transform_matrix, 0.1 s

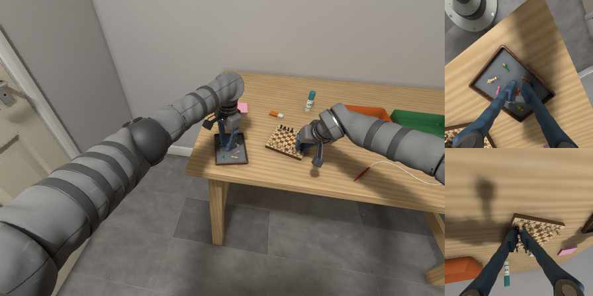R 738 -136 36, 48 16 -86, -20 98 6, 4. L 704 133 17, 0 0 -100, 66 76 0, 12. Camera 98 17 629, 68 15 -71, 21 -98 0
right matrix: -0.854 -0.205 0.479 0.738 -0.147 0.977 0.156 -0.136 -0.500 0.063 -0.864 0.036; gripper: 0.004
left matrix: -0.755 0.655 0.004 0.704 0.655 0.755 0.000 0.133 -0.004 0.003 -1.000 0.017; gripper: 0.012

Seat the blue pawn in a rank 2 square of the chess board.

right matrix: -0.855 -0.205 0.477 0.738 -0.147 0.977 0.156 -0.136 -0.498 0.064 -0.865 0.034
left matrix: -0.756 0.654 0.004 0.704 0.654 0.756 -0.001 0.133 -0.003 0.002 -1.000 0.013
